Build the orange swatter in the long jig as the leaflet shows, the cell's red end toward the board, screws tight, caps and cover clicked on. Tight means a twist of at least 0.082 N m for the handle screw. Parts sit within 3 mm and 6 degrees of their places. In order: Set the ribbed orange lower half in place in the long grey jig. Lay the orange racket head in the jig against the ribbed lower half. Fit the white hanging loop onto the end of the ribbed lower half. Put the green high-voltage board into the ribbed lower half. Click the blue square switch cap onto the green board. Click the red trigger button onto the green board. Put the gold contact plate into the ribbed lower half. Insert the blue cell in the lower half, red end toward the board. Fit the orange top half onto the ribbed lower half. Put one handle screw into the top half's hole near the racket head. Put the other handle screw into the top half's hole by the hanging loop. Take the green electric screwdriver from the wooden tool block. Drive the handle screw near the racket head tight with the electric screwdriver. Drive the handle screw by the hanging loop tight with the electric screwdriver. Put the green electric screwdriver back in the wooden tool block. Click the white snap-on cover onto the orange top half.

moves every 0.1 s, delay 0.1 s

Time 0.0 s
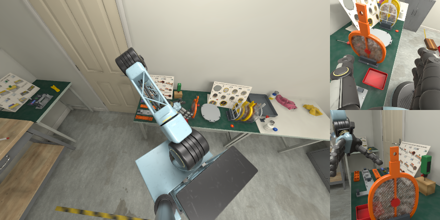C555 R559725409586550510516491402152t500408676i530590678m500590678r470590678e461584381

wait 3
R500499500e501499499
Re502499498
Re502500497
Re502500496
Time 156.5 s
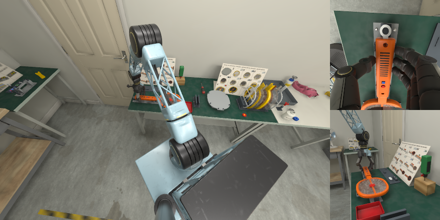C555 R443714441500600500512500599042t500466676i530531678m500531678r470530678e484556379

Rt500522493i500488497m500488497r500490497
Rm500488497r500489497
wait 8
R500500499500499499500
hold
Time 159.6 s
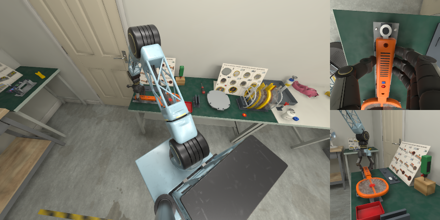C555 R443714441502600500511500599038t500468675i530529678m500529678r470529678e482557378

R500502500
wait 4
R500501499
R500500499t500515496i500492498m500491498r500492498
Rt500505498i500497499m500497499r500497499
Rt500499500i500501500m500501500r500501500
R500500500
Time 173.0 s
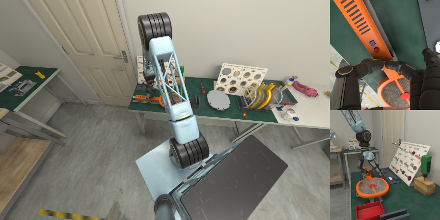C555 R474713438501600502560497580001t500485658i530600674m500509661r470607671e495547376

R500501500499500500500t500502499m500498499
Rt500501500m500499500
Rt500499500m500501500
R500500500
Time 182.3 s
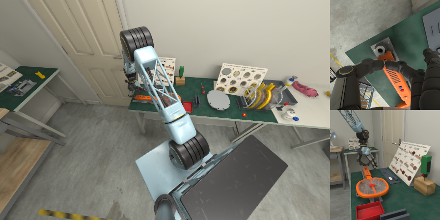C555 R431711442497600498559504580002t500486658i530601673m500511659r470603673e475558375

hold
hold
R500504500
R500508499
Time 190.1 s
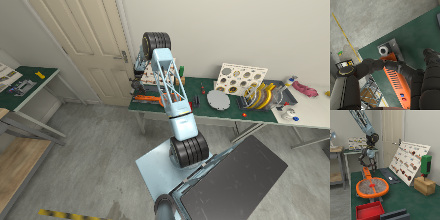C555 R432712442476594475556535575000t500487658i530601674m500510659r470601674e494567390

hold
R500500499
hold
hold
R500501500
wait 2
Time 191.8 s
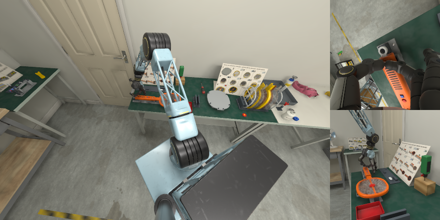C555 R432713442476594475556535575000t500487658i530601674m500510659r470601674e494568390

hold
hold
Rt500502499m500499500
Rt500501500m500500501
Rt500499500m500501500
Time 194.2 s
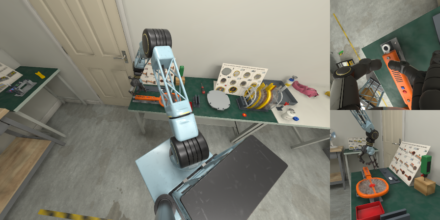C555 R432705442476594475556535575013t500481658i530619662m500517660r470618663e495563388

Rr500505496
hold
Ri500503497r500501499
R500495500i500502498
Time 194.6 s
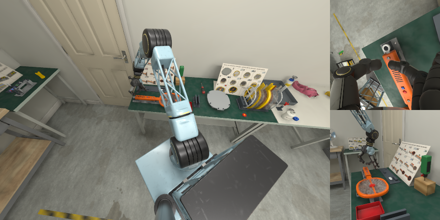C555 R432705442476594475556535575013t500481658i530623659m500517660r470625657e495563388

R500485500i500502498r500501499
R500483500i500504497r500504496
R500489500
R500498500i500502498r500503497
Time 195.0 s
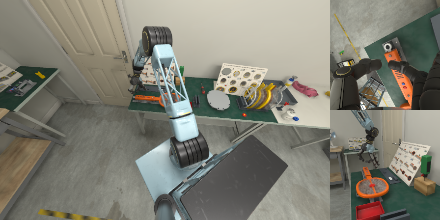C555 R432701442476594475556535575013t500481658i530624658m500517660r470622659e495560386

Rr500504497
hold
Rt500498503i500498502m500503503r500501499
Rt500483514i500490508m500518514r500492507
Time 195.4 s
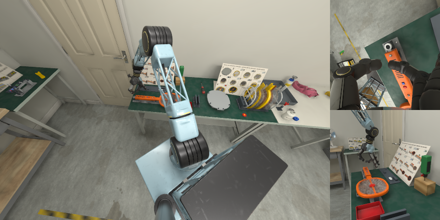C555 R432700442476594475556535575013t500481658i530625657m500517660r470625657e495560386

Rt500459521i500478515m500545520r500479515
Rt500440515i500471517m500559514r500474517
Rt500447505i500476513m500551503r500477513
Rt500463497r500484508
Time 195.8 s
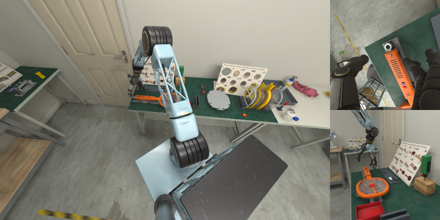C555 R432701442476594475556535575113t500434680i530600673m500570681r470602673e495560386

Rm500513497r500491504
Rm500505499
hold
R505498502502498501500t500502499i500496500m500496500r500496500
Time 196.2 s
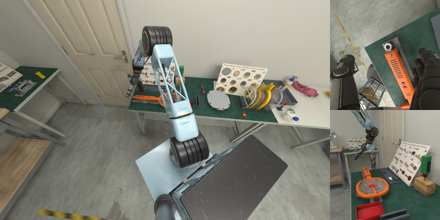C555 R432701442476594475556535575152t500408676i530591678m500590678r470591678e495560386

R514495505505493501500t500506499i500492500m500492500r500493500
R525492509508489501500t500509500i500490500m500490500r500491500e518487497
R531490511510485501500t500510500i500490500m500490500r500490500
R534489513511484501500t500509500i500491500m500490500r500490500
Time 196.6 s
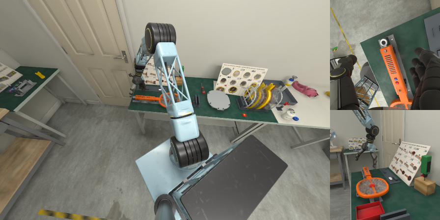C555 R439698445477595480546529584141t500416676i530580678m500580679r470581679e499557385

R534489513511483500500t500508500i500490500m500490500r500490500
R535489513511483499500t500507499i500490499m500490499r500490499
R535489513511483499500t500506500i500489500m500489500r500490500
R535489513511483498500t500507499i500489500m500489500r500489500
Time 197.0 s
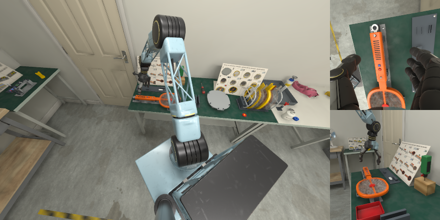C555 R453694451480598490524515596118t500426676i530568678m500567678r470568678e508551383

R535489513511483498500t500508499i500489500m500489500r500489500
R534489513511483498500t500509500i500489500m500489500r500489500
R535490513510483497500t500509500i500489500m500489500r500489500
R535489513510483496500t500510500i500489500m500489500r500489500
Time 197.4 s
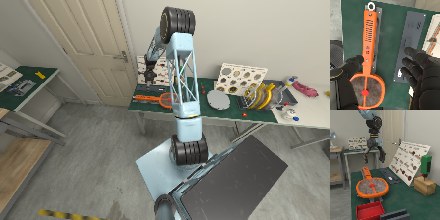C555 R467690456484599501500499600096t500434676i530554678m500553678r470555678e516545379

R535490513510483496500t500510500i500489500m500489500r500489500
R535489513510483496500t500510500i500489500m500489500r500489500
R535489513510483495500t500510500i500495500m500495500r500495500
R534489513510482494500t500510500i500495500m500496500r500495500
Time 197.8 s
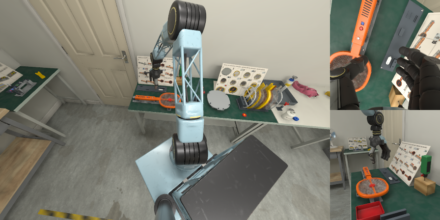C555 R482686462487599512474486596071t500446676i530541678m500540678r470541678e524540376

R535489513510483494500t500511500
R535490513509483494500t500502500i500499500m500499500r500499500e519493493
R535490513509483493500t500503500i500497500m500497500r500497500e518493493
R535490513509483492500i500499500m500499500r500499500
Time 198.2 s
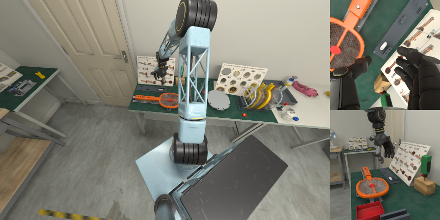C555 R496681468491597522450476583061t500454676i530538678m500538678r470539678e531536373

R535489513509484492500t500505500
R534489513509484492500t500505500
R535490513508484491500t500503500i500499500m500499500r500498500
R535490513508483491500i500501500m500501500r500500499
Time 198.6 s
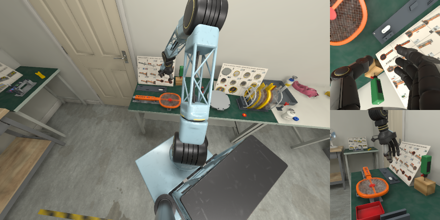C555 R511677473496594533429474565056t500458676i530537678m500537678r470538678e537533369

R535490513508484491500t500502500
R535490513508484490500i500501500m500501500r500501500
R534489513508484489500
R534489513508485489500
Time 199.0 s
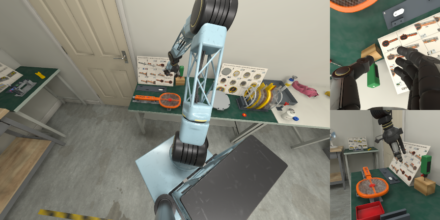C555 R525673479499591542412479544055t500460676i530538678m500538678r470538678e543532367

R535490513508485489500
R535490513507485489500
R533490513507486488500
R529491511506488489500
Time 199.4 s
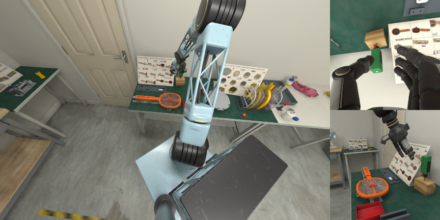C555 R540668484503586551403490522055t500460676i530538678m500538678r470538678e547531365

R522494508505490492500
R515496505503494495500t500497500i500503500m500503500r500503500
R508498502t500495500i500505500m500505500r500505500
R500499501501500499500i500504500m500504500r500504500
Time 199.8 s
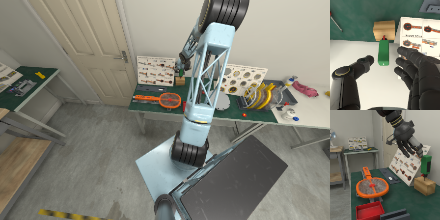C555 R548666487505582557400500509057t500459676i530539678m500539678r470539678e549530364

R499500500
hold
hold
hold
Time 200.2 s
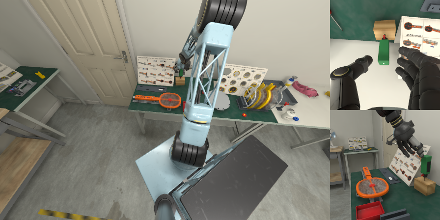C555 R548666488505582557400500509063t500456676i530542678m500542678r470542678e548530364

hold
R503512510500496500500t500502500i500498500m500498500r500498500
R505524520500492500500t500501500i500499500m500499500r500499500
R508532526500492500500t500509498i500496499m500496499r500496499
R505531525501493500500t500502500i500499500m500498500r500499500
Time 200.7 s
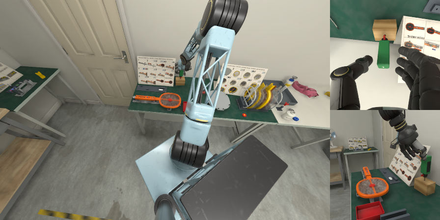C555 R550672493502582557400500503061t500456676i530541678m500541678r470541678e553535368

R501527522t500503500i500499500r500499500
R500526520t500511498i500494499m500494499r500494499
R500525519t500501500i500499500m500499500r500499500
R499521515t500503500i500499500m500498500r500499500
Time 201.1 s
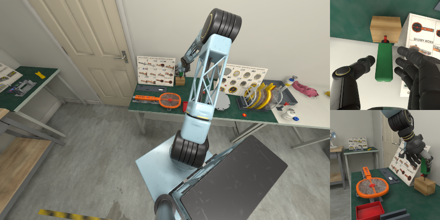C555 R550684502499582558400500498049t500464675i530537677m500536677r470537677e558546378

R500513509t500511498i500494500m500493500r500494500
Rt500502501i500498501m500497501r500498501
Rt500498501i500496501m500496501r500496501
R499499500i500496500m500495500r500496500
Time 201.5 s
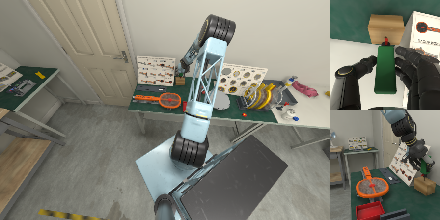C555 R551689505499582558400500498042t500468675i530534678m500533678r470534678e558552383

Ri500495500m500494500r500495500
Ri500495500m500494500r500495500
Ri500495500m500499500r500495500
Ri500495500r500495500
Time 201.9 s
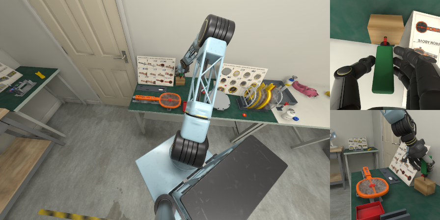C555 R550688505499581558400500498040t500465676i530529678m500528679r470529678e557552383

Ri500495500r500495500
Ri500499500r500495500
Rr500495500
Rt500509498i500495499m500495499r500496499
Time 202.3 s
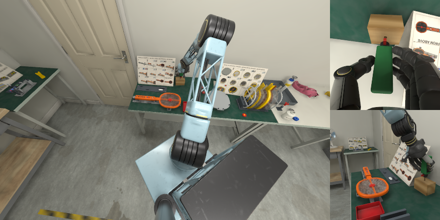C555 R550688505499581558400500498041t500464676i530526678m500529678r470524678e557552383

Rt500521494i500489497m500489497r500492497
Rt500524492i500487496m500488496r500490496
Rt500523492i500487496m500487496r500489496
Rt500523492i500486496r500488496
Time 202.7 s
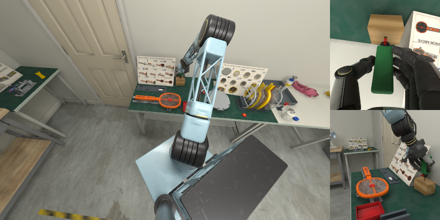C555 R550689505499582558400500498036t500467675i530524678m500527678r470523678e557552383

Rm500486496
Rt500525491i500485495r500487495
Rt500528490i500484495m500484495r500485495
Rt500531488i500482494m500482494r500484494
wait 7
R500498500
hold
hold
R500487500
R500476500
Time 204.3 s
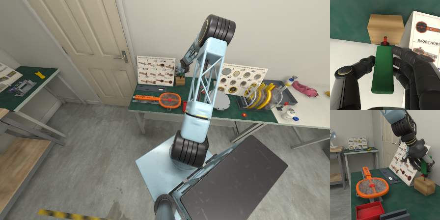C555 R550688505499582558400500498036t500467675i530524678m500526678r470522678e558552382

R501468499
R500470499
R500469500
R498469499500499500500
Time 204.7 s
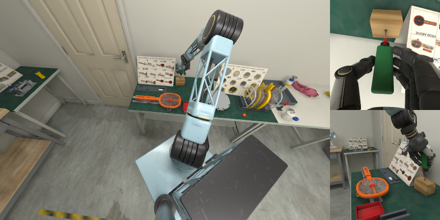C555 R551678505499582558400500498036t500467675i530524678m500526678r470522678e562547377

R493469492500496500500e516488483
R483473484499493499500e517487481
R472483473497489499500e515488481
R463493466496485499500e513491484
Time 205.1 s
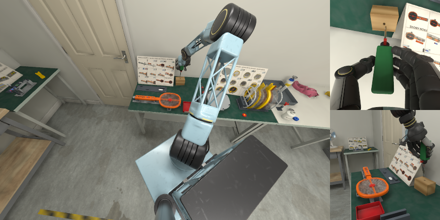C555 R547666502497582557400501493036t500467675i530524678m500526678r470522678e567542370

R459500462496483499500e514493485
R459501461497483499500e515495487
R458501461497483500500
R458501461498483500500
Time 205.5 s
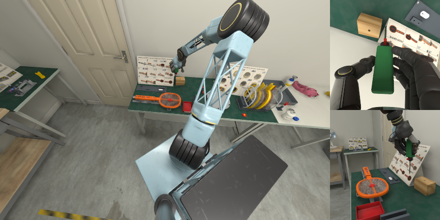C555 R531665487487585552404502472036t500467675i530524678m500526678r470522678e571538364

R459502461498483501500
R459502461498483501500
R459502461499483501500
R459502461499482501500
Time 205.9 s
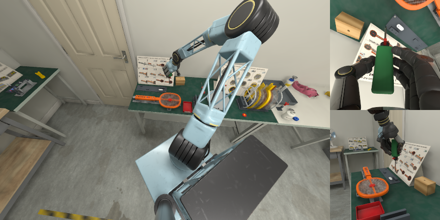C555 R514665472476586545413502450036t500467675i530524678m500526678r470522678e576536360

R458501460500482502500
R460501461500483502500
R459502461501483503500
R458502461501483503500
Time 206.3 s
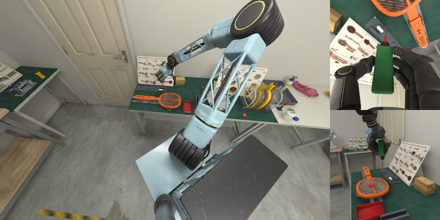C555 R497666456465585538428501431036t500467675i530524678m500526678r470522678e579537358

R459502461502483503500
R461502463502484503500
R469507471502488503500
R480510482501492502500
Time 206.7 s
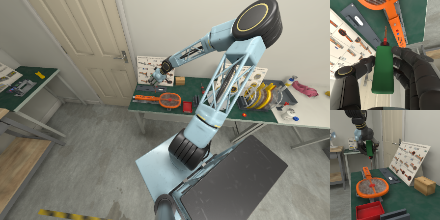C555 R480667440454583531446501416036t500468675i530524678m500526678r470522678e582539359

R491509491
R498503497500498501500
hold
R501499500
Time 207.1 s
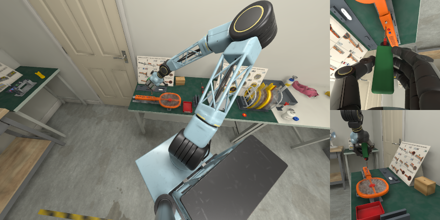C555 R475670435450582529452502412036t500468675i530524678m500526678r470522678e581541362

hold
hold
R500505500499500499500
R501511501498500499500
